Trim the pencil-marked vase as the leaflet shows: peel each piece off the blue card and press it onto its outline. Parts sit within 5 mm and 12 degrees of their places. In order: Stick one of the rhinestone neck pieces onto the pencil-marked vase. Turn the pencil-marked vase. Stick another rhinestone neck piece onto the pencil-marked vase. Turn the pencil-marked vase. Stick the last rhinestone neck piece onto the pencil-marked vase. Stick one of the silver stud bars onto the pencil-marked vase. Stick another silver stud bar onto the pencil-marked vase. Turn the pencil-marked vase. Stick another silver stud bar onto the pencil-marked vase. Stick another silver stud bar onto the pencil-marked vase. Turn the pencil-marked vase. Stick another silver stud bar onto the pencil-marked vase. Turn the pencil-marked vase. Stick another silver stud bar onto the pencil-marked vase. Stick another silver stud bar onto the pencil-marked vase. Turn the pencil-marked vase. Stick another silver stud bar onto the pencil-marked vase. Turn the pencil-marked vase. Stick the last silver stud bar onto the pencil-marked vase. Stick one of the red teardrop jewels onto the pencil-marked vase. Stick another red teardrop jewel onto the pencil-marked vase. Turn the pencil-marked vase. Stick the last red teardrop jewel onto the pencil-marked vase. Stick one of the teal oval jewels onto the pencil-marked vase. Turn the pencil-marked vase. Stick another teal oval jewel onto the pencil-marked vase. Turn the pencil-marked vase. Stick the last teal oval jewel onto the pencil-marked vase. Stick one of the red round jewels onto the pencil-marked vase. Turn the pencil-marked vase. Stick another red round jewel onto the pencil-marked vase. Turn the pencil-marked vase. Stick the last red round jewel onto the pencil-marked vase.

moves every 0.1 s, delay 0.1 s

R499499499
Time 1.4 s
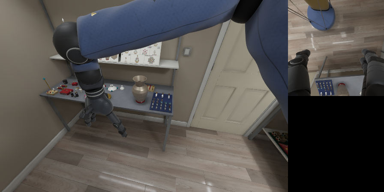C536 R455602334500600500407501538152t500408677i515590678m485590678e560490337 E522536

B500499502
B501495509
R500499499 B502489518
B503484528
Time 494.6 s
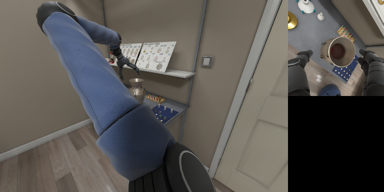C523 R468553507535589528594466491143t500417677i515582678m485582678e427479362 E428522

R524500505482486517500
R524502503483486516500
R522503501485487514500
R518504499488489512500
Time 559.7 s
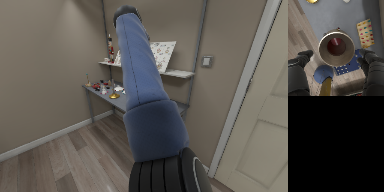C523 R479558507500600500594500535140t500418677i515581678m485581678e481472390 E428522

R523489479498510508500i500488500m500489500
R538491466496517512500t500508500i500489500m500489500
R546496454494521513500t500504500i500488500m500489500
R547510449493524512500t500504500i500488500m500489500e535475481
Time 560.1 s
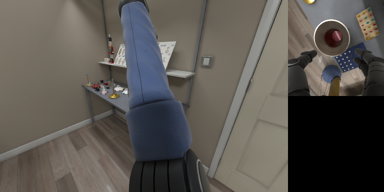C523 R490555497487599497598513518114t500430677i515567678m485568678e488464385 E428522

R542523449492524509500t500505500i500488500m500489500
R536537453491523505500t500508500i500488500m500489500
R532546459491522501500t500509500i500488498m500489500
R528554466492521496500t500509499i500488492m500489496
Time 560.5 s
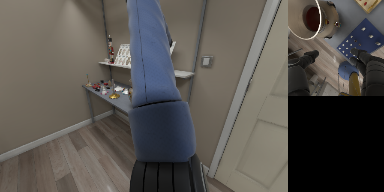C523 R504564480474596494596525487096t500436677i515553678m485556678e495454376 E428522

R524558472493521493500t500509500i500488487m500488491e473517514
R520562480495520489500t500509500i500488485m500488485e466525519
R518565489496519486500t500510496i500489490m500488486
R515565499498519483500t500512490i500490495m500489491
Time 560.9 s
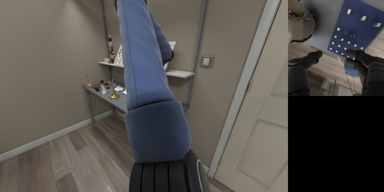C523 R515592468481598491587512453065t500449677i515534663m485537666e485459379 E428522

R512562507499518481500t500512485i500491498m500490496
R508551512501515483500t500512486
R506537513502511486500t500510492i500496500m500495500e469536518
R504518508502506491500t500507497m500496500e483522511
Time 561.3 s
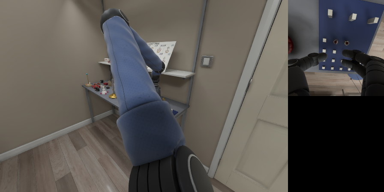C523 R520614470500600491576494435040t500464662i515525660m485527660e467475388 E428522

R501505503t500506499
Rt500505500i500499500
hold
Rt500503499i500498499m500499499
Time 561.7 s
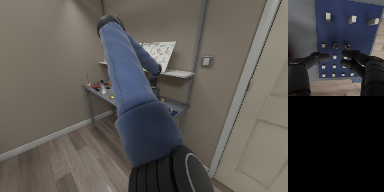C523 R521619472508599492571489431028t500473659i515523660m485523660e462480390 E428522

Rt500502500i500500499m500499500
Rt500501500i500499500
R500497500t500501500i500501500
hold
Rm500501500
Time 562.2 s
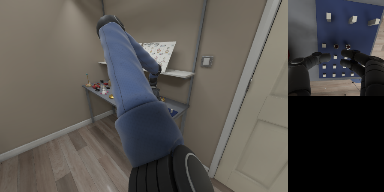C523 R521619473508599493571489431025t500475658i515522660m485522660e462480390 E428522

R501499499
hold
R503503500
R507513502
R509519503
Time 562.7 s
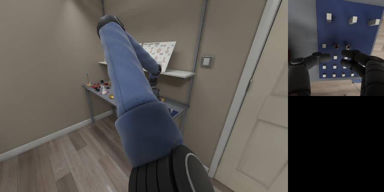C523 R521620473508599493571489431025t500475658i515523660m485523660e462481390 E428522

R507518502
R503511500
R502506498
R501502498
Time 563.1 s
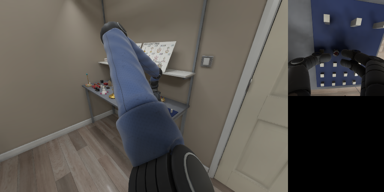C523 R524627474508599492571489431025t500475658i515523660m485523660e463485394 E428522

hold
hold
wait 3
R501498498
hold
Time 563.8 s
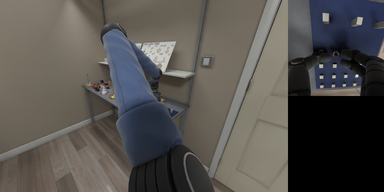C523 R524628474508599493571489431025t500475658i515523660m485523660e463486395 E428522

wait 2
Rt500505500i500496500m500495500
hold
Ri500496500m500495500
Rt500503500i500495500m500495500
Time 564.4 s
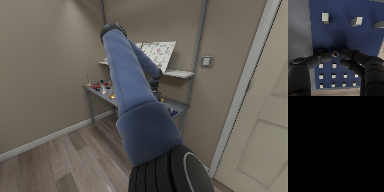C523 R524628474508599493571489431019t500479658i515521660m485520660e463486395 E428522

Rm500495500
Rt500498500i500496500m500495500
Rt500497500i500495500m500495500
Rm500495500
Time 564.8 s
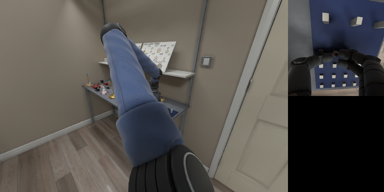C523 R524628474508599493571489431012t500480659i515516660m485514660e463486395 E428522

Ri500495500m500495500
R500498499t500502500i500499500m500498500
Rt500504499i500499499m500500499
Rm500500499
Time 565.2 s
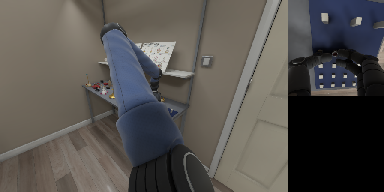C523 R524628474508599493571489431010t500479659i515513661m485509660e463486395 E428522

Rt500504499i500497499m500499499
Rt500503499
R500496499
R499493499i500496498
R497487499
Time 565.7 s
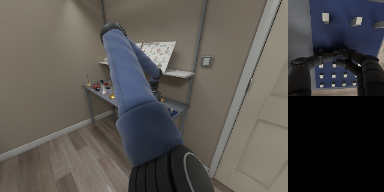C523 R524627474508599493571489431008t500481659i515514661m485509659e463486395 E428522

R495480497
R492478496503499498500
R489482496510497492500
R484487497516495486500e433507466
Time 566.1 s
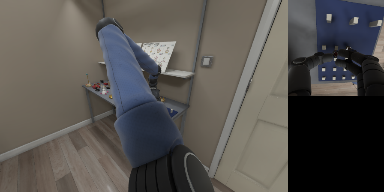C523 R521621473510599496572490431008t500481659i515514661m485509659e460482391 E428522

R479489496520494483500e423512457
R478489494522494482500e418522452
R475491493523495482500
R471493493523496482500
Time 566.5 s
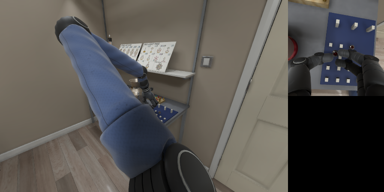C523 R514616473531592525575492434008t500481659i515514661m485509659e431486373 E428522

R467495492523497482500
R465496492524498483500e425568441
R463498493523498483500e433575440
R463499494523499483500e441582440
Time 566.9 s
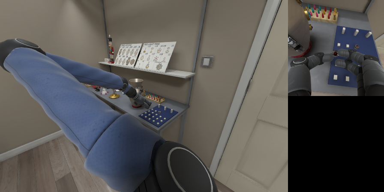C523 R501614471549569553576496435008t500481659i515514661m485509659e399506349 E428522

R462500496522500484500
R461502498522501484500
R460503501522502483500
R459504504522503483500e481595461
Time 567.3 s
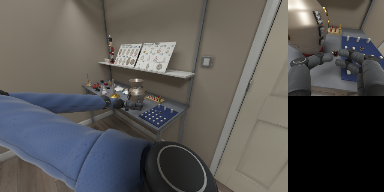C522 R485613471562538569575498434008t500481659i515514661m485509659e379538326 E428522

R460505510522504483500e493591476
R462505516522506482500e501591489
R465506523521507482500e511592506
R469506528520507482500e519589519
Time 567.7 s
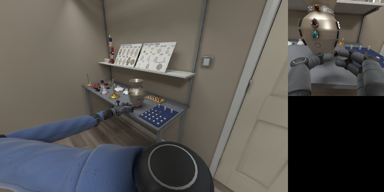C522 R471613475570506571571501430008t500481659i515514661m485509659e374573314 E428522

R478504528516506485500
R486503524511504488500
R494499514507502493500
hold
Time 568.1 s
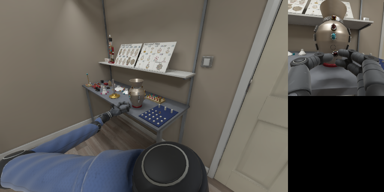C523 R461615487574475562564502424008t500481659i515514661m485509659e381601322 E428522

hold
hold
hold
hold
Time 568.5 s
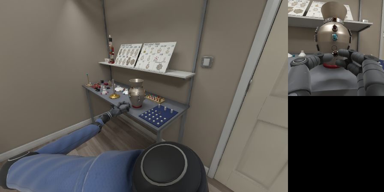C523 R460615487574473561564503424008t500481659i515514661m485509659e383605323 E428522

R508494508
R515489515
R517489516500500499500
R512493511
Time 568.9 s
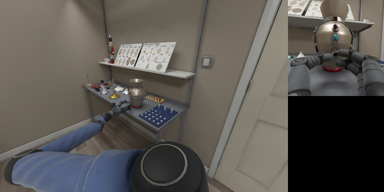C523 R463614491574473561564503424008t500481659i515514661m485509659e384605327 E428522

R508495506
R506495504
hold
hold
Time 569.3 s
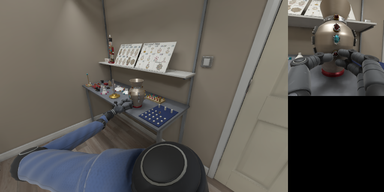C523 R467612494574472562565502424008t500481658i515514661m485509659e385605330 E428522

R502498500
hold
hold
hold
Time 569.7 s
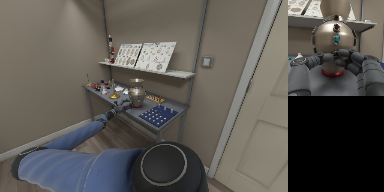C523 R467612495574472562565502424008t500481658i515514661m485509659e386605331 E428522

R501498499
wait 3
R502498499501500501500t500502500i500497499
Rt500501500i500499500
R502498500t500499500i500501500m500501500
R502498499t500497500i500503500m500503500
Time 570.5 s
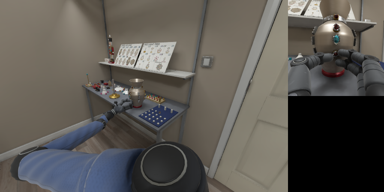C523 R467612494574472562565503424008t500481659i515514661m485509659e385605331 E428522

R499499496t500495500i500504500m500505500
R495501493t500493500i500507500m500510500
R488503487t500495500i500506500m500511501
R486504483t500499500
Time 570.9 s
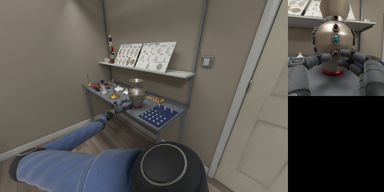C523 R466612493574472562565503424017t500476658i515519661m485514659e385605329 E428522

R489503487
Rt500502500
Rm500501500
hold
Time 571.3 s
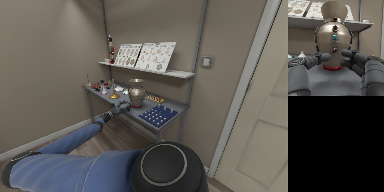C523 R462614489574472562565503424024t500476658i515523661m485522660e384606325 E428522

R500496498t500496500i500504499m500504500
R497489495500497505500t500488501i500512500m500513501
R493480491500493510500t500486507i500520513m500520513
R491467487500489516500t500479516i500523517m500523517e481452477
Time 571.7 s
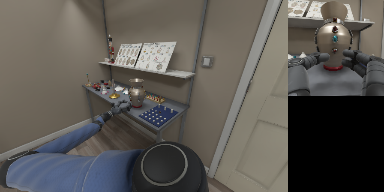C523 R461612488573475564567506426039t500469659i515530661m485530661e383604323 E428522

R492460485498488520500t500476516i500526514m500526514e480441472
R494456487496489522500t500474510i500525506m500526506e483427478
R497458491494491521500t500474503i500525501m500525501e488417487
R502460495492493519500t500474500i500519500m500519500
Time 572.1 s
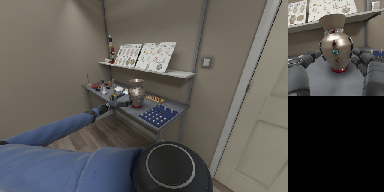C522 R458597484566496575574523437102t500438677i515563678m485563678e375579313 E428522

R504462498490494518500i500516500m500515500
R506463500489496517500t500494500i500509500
R508464502489498517500t500497500
R510465504488499517500e518424516
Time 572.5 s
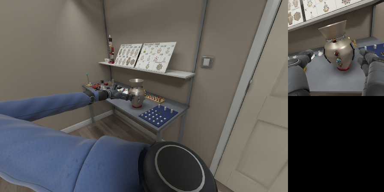C522 R459585484558519579572532439140t500418677i515581678m485581678e374545312 E428522

R510466506487500516500
R512467508486502516500
R513468509485503517500
R516468512484505518500e546427539
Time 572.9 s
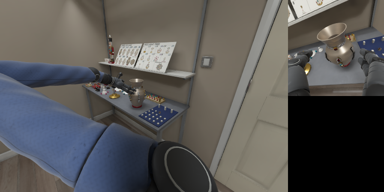C523 R464571487551548571562537431143t500416677i515582678m485582678e384514319 E428522

R517469515482507519500e548441548
R517473517481508520500e555448556
R518476519482510520500e562453561
R518480519483511520500e567461564
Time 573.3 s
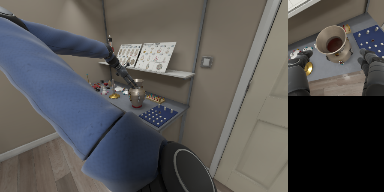C523 R469561492540576551545532417143t500416677i515582678m485582678e403488335 E428522

R516483519483512519500e571470566
R515487518484513517500e578473564
R514491518486513516500e588473560
R513493517487513516500e594479557
